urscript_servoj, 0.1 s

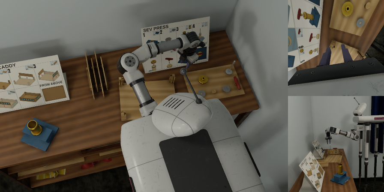R joints -19 110 93 105 71 83 -18, 640 -276 211, -1 0 -100, -92 -40 1, 34. Torso joints 668. Base. Camera -166 280 1714, 40 -16 -90, -30 -95 4
servoj([-0.3300, 1.9158, 1.6161, 1.8290, 1.2376, 1.4464, -0.3117])
rq_move(177)
set_torso([0.668])
set_base([0.000, 0.000, 0.0000])

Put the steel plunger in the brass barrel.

servoj([-0.1404, 1.9028, 1.6640, 1.6830, 1.2401, 1.4484, -0.4133])
